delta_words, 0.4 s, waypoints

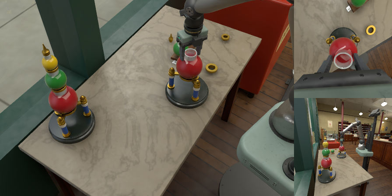R 149 855 933, 0 100 0, 90 0 44, 64. Base. Camera 1085, -2 77 64, 100 3 0

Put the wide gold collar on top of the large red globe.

R up 11 tipaway 0 open 1 B500500500
